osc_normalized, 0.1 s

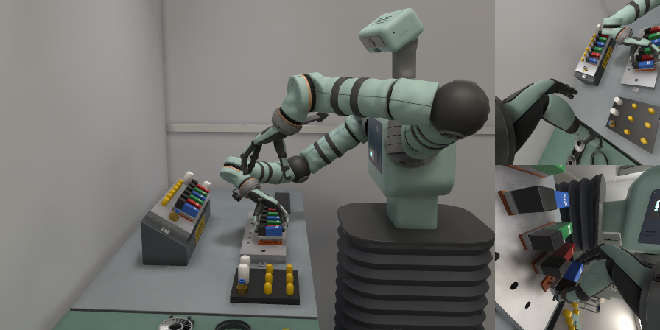R 370 31 71, -6 63 -78, -100 -5 4, 61, tips 15 3 105, 17 76 106, 3 76 105. L 371 298 298, 0 0 -100, -88 48 0, 81, tips 13 10 103, 18 -89 104, 3 -90 105. Base. Camera 344 1320 549, 7 -97 -22, -100 -7 0

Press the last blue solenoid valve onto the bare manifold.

[0.000, 0.000, 0.000, 0.000, 0.000, 0.000, -0.15, 0.000, 0.000, 0.000, 0.000, 0.000, 0.000, 0.000, 0.000, 0.000, -0.003, -0.002, 0.001, 0.000, 0.000, 0.000, -1.00, 0.000, 0.000, 0.000, 0.000, 0.000, 0.000, 0.000, 0.000, 0.000, 0.000, 0.000, 0.000]
